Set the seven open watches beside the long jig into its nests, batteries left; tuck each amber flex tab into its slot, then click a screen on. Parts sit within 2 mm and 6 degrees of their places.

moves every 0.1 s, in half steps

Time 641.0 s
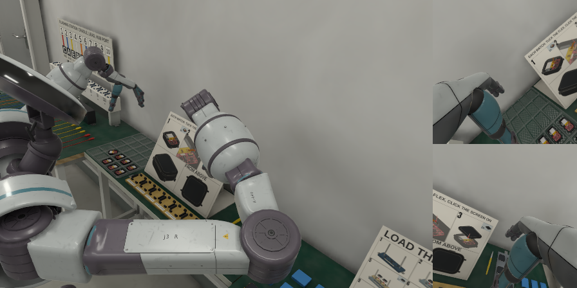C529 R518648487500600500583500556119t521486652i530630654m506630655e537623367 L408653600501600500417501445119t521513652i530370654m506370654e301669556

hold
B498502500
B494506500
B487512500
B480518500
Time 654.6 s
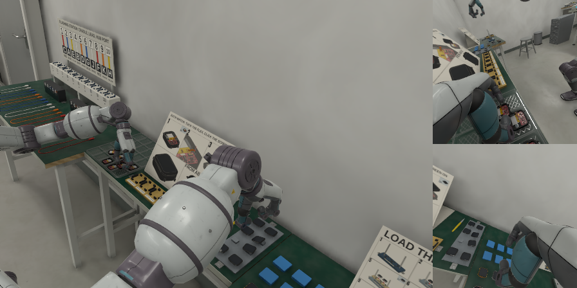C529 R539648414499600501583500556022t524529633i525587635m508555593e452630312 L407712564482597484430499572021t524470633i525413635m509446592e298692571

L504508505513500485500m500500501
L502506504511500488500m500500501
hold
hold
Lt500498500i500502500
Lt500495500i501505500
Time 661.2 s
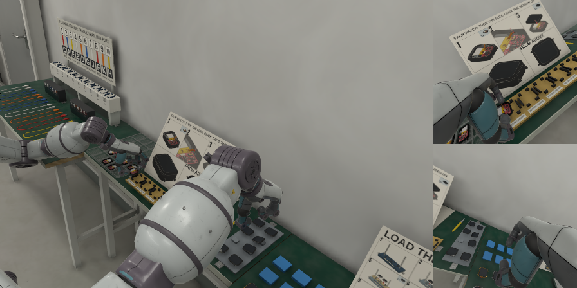C529 R539648414499600501583500556022t524529633i525587635m508555593e452630312 L426705543514599493418508443018t525469634i525416635m509444579e298706562

L470492494505518493500
L481496496502512497500
Lt499493498i501508497
hold
L500500500500500500500
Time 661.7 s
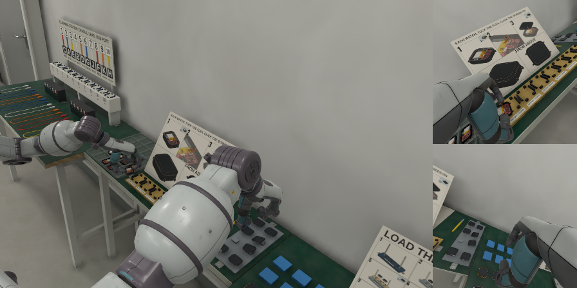C529 R539648414499600501583500556022t524529633i525587635m508555593e452630312 L422704542517598494414512451018t524469634i525416635m509444579e290704564

L500500500
Le495482514
Le490456532
Le486440539
Le487438537
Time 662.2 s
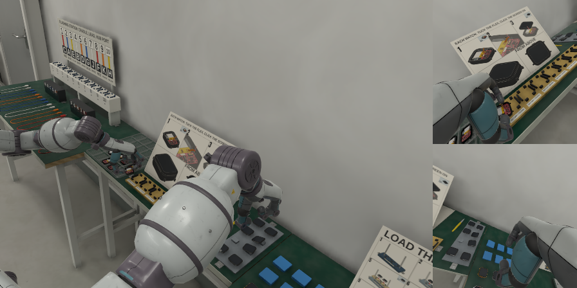C529 R539648414499600501583500556022t524529633i525587635m508555593e452630312 L422704542517598494414512451018t523469634i525416635m509444579e289696569

Le488438535
L500500500e490440532
Le492442529
Le494442527
Le496444524
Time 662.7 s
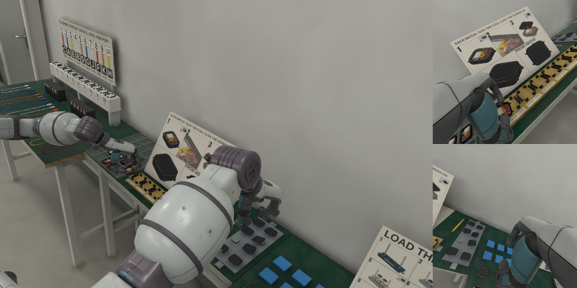C529 R539648414499600501583500556022t524529633i525587635m508555593e452630312 L422704542517598494414512451018t523469634i525416635m509444579e287680577

Le495446521
Le496448519
Le499448519
Le499450516
Le500452514
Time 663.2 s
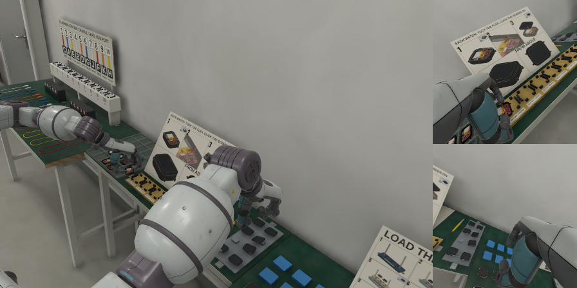C529 R539648414499600501583500556022t524529633i525587635m508555593e452630312 L422704542517598494414512451018t523469634i525416635m509444579e286666583

hold
hold
hold
L509500501499494502500
L516500501498488503500
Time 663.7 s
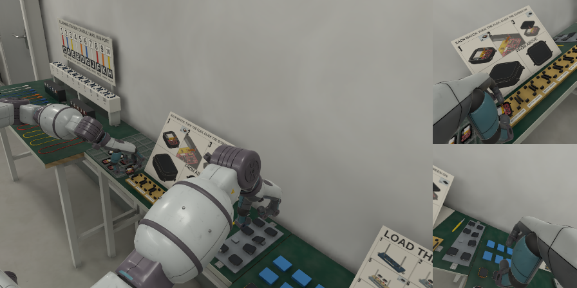C529 R539648414499600501583500556022t524529633i525587635m508555593e452630312 L423704542517598494415511449018t523469634i525416635m509444579e287663584

L525500502497482505500e546506500
L528502505495478507500
L530510506495476507500
L529518503495478507500
L523526501497484505500t501492497i501507497
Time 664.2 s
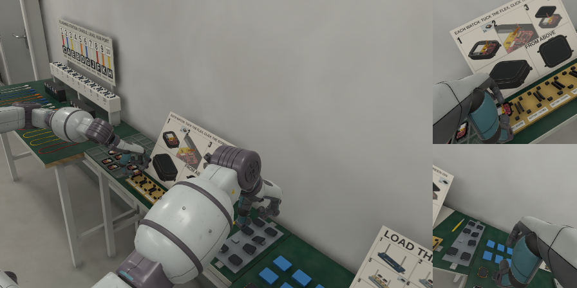C529 R539648414499600501583500556022t524529633i525587635m508555593e452630312 L431706543512599492427503432018t523469634i525416635m509444579e300667583

L513528502498490503500
L506518502499494502500
hold
hold
hold
L500508500503498499500
